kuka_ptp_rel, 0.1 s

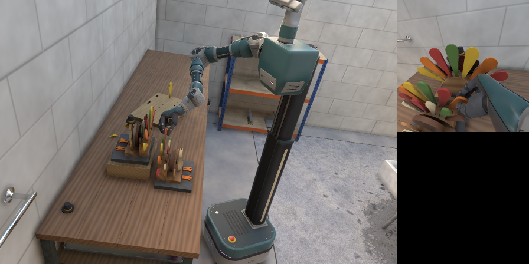R joints 56 45 -91 110 2 -55 137, 557 -37 172, 32 58 -75, 88 -47 2, 3, tips 15 36 125, 24 53 126, 6 55 125, -10 43 56, -22 42 51. Torso joints 861. Base. Camera 947 1086 960, -37 -75 -54, -92 36 13

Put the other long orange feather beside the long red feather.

GRIP(4.9)
SET_thumb({thumb_x 0.0, thumb_y -1.2, thumb_z 0.4})
SET_index({index_x 0.5, index_y 1.8, index_z 0.2})
SET_middle({middle_x 0.1, middle_y 1.6, middle_z 0.1})
